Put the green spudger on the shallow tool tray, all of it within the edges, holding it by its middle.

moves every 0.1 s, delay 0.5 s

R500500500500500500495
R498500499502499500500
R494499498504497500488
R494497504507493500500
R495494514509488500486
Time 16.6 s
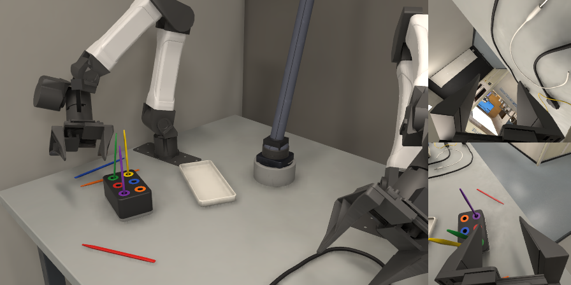C523 R435593443526557422408491463075 L542594362434555449574558466075

R502494528509483499500
R510499541509479497488
R521505548507476494500
R529508549505473491495
R531508545501473491500
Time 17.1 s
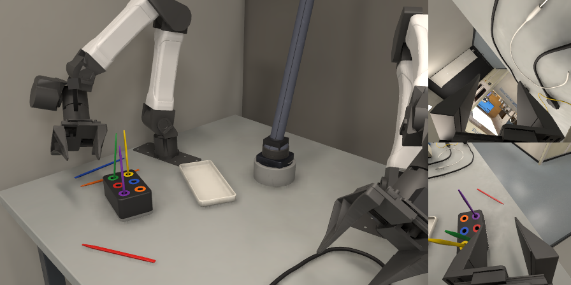C523 R433591443529559424409492459044 L542594362434555449574558466075

R528508537497474492500
R525509529495478493500
R525511523496483492500
R521510517498488493500
hold
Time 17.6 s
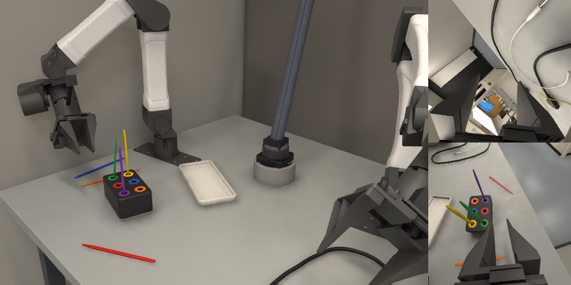C523 R435592455547560436419500441027 L542594362434555449574558466075

hold
hold
R505502505501498498500
R498501495499500500500
R493500484497502501500
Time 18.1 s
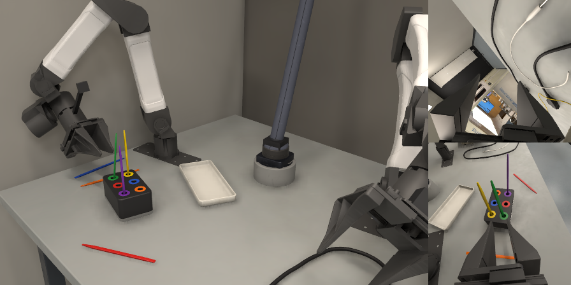C523 R441595461562554442430503428027 L542594362434555449574558466075

R498503477497503498500
R504506472497504495500
R508506471496504496500
R510505475496504498500
R509504481496504499500
R505502485
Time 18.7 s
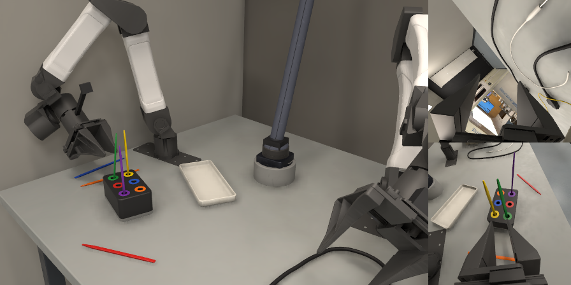C523 R442595462563553443432502427027 L542594362434555449574558466075

hold
hold
hold
R500496495497502501473
hold
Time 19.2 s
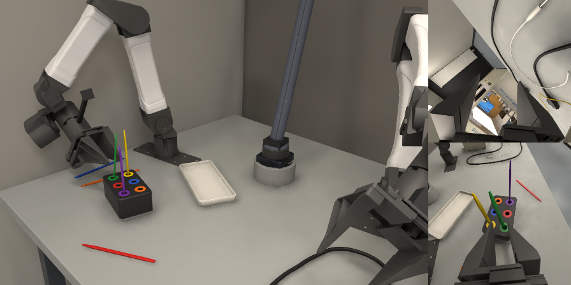C523 R446597454565550442432503427027 L542594362434555449574558466075

hold
hold
hold
hold
hold
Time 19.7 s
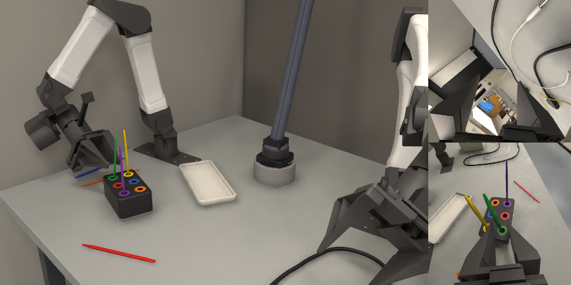C523 R446598452563550440430502428023 L542594362434555449574558466075

R501495497
R500490497
R499482496498501500500
R498470496
R497458495
R497449496499499502500
R498446498498495507500
R500449498497491512500
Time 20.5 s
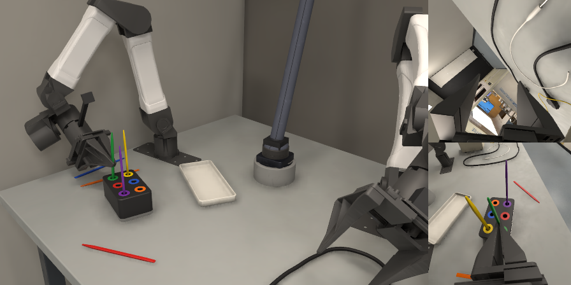C523 R446598452563550440430502428003 L542594362434555449574558466075

R502456496496487518500
R506466496496483522500
R511476497498481522500
R513483498499480523500
R513487499499480524500
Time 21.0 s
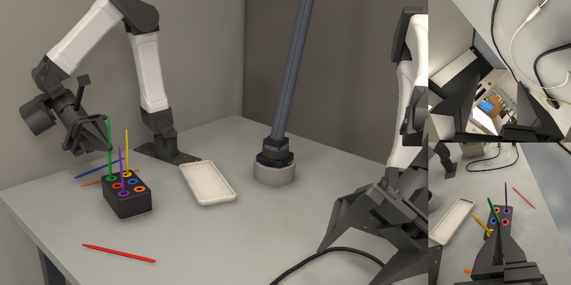C523 R445587452563551442431502427003 L542594362434555449574558466075

R511491499498481525500
R508493497496482527500
R506496497494482528500
R507497497494482529500
R508497499493480530500
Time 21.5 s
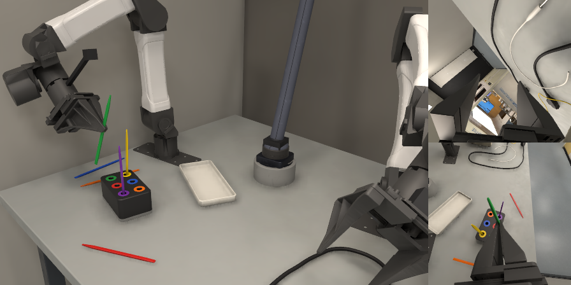C523 R446576448560562449447482417003 L542594362434555449574558466075

R510497501493479530500
R511497503493479531500
R511497505493478530500
R513500508495478529500
R515506513497477528500
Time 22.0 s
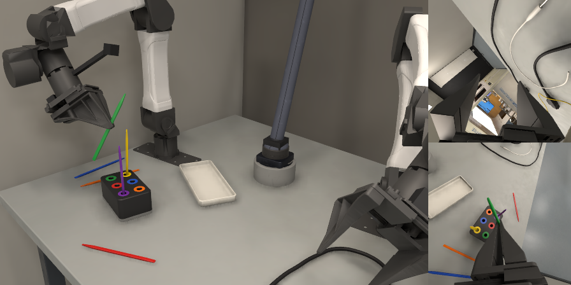C523 R450575447553574458471469409003 L542594362434555449574558466075

R517510516498477527500
R518510517497477526500
R519512519497477525500
R518512519497478524500
R518512518497478524500
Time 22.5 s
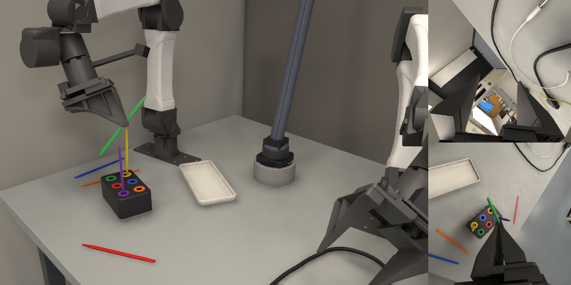C523 R458575448541585466504462408003 L542594362434555449574558466075

R518511517496478524500
R518511517496478523500
R517512517495478522500
R517513516495479521500
R518514515495481520500
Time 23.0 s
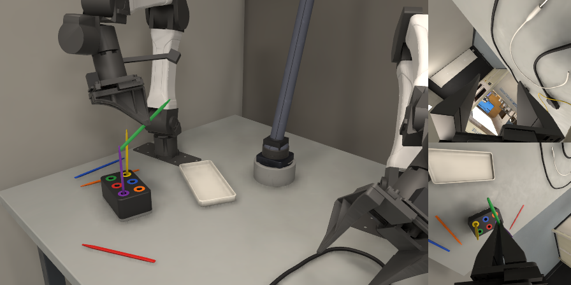C523 R468577455526593474542465416003 L542594362434555449574558466075

R519515513494482520500
R518515512493483519500
R517516510492484519500
R515517508491484518500
R515519506491483518500
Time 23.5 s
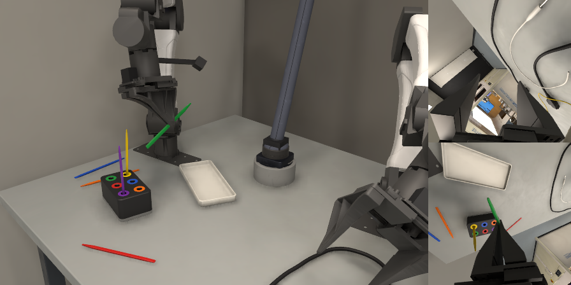C523 R478581462513596476571474435003 L542594362434555449574558466075

R514520504490483517500
R513521502490482516500
R511521500489482516500
R509524497490481516500
R508530496491480517500
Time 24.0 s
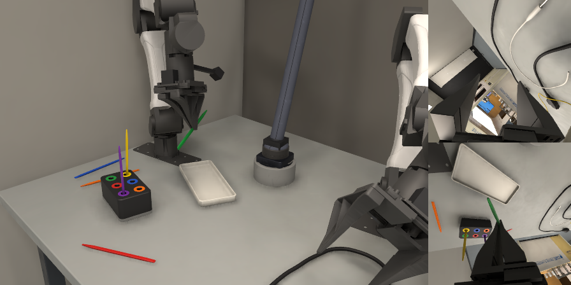C523 R487586468503596474589485457003 L542594362434555449574558466075

R506535494492479518500
R505536493492477519500
R503532491491477518500
R502527489489476516500
R501522489489479514500
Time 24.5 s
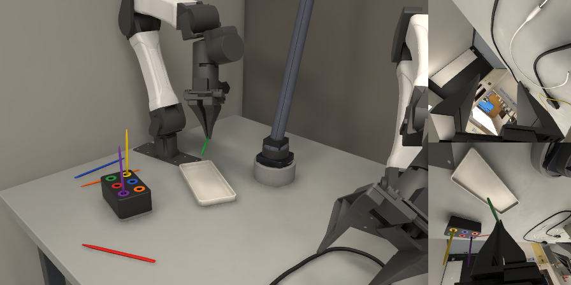C523 R493593472495594466599499483003 L542594362434555449574558466075

R500517489490483511500
R500512490492488509500
hold
hold
hold
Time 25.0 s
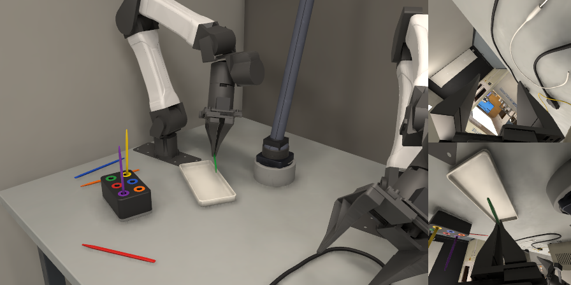C523 R495605473488590458598517509003 L542594362434555449574558466075

hold
R492503496496499501500
R486503496496500500500
R483511500498500499500
R483518502500499498500
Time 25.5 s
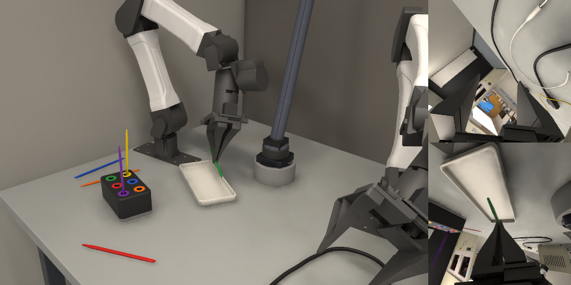C523 R496608472487587452595525519003 L542594362434555449574558466075

R487528503502498500500
R491535504505497501500
R497531503504497500500
R502524501
hold
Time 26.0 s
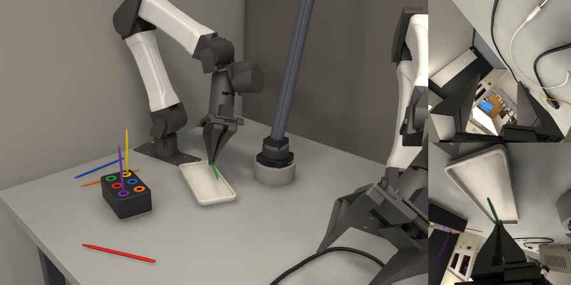C523 R492610472487586451595525518003 L542594362434555449574558466075

hold
hold
R503506500
R502506501502499499512
hold
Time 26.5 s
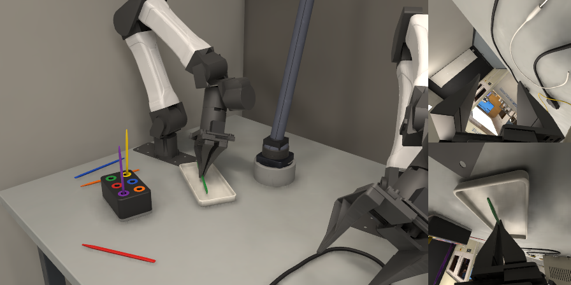C523 R488619474484587454594527519003 L542594362434555449574558466075

hold
hold
R501503502
R501491501501499499500
R502476500500499498500
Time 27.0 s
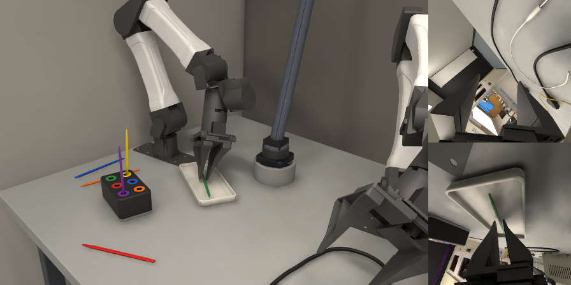C523 R489619473486587453595526519015 L542594362434555449574558466075

R503461496
R505448491499499498515
R507448487501499500500
R504457489505499504531
R501468492508498506500
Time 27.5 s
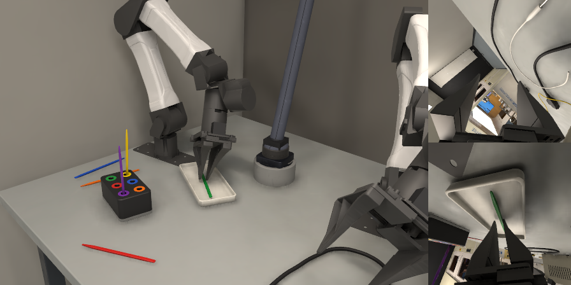C523 R488619473485587454595526519015 L542594362434555449574558466075

R499478495
R497487499
hold
hold
hold
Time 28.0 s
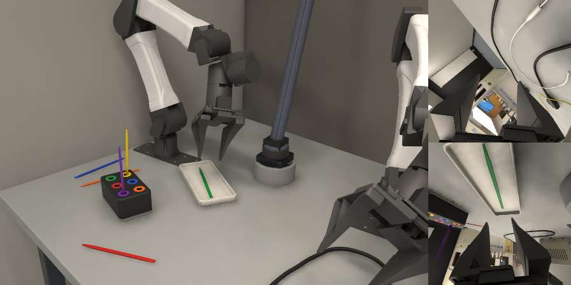C523 R493602467488586450596524517046 L542594362434555449574558466075

hold
R500498502
hold
hold
hold
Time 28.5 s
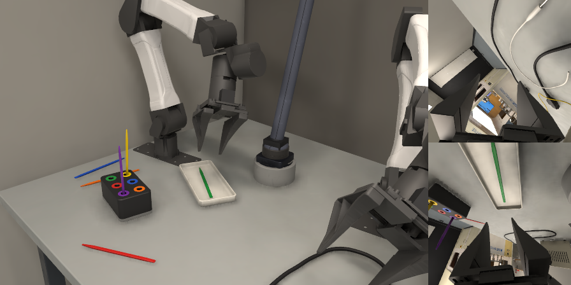C523 R492598466484587454594527519046 L542594362434555449574558466075

R501498501
hold
hold
hold
hold
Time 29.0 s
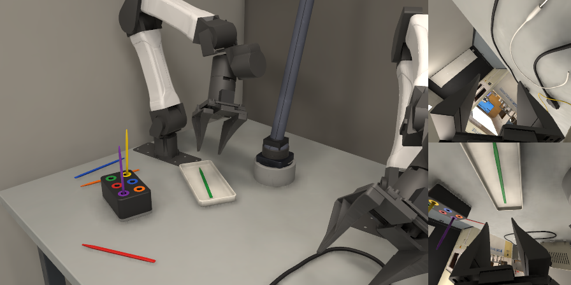C523 R492599466484587454594527520046 L542594362434555449574558466075

hold
hold
hold
hold
hold
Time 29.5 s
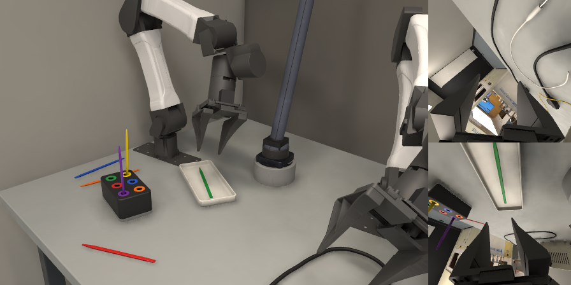C523 R492599466484587454594527520046 L542594362434555449574558466075

done
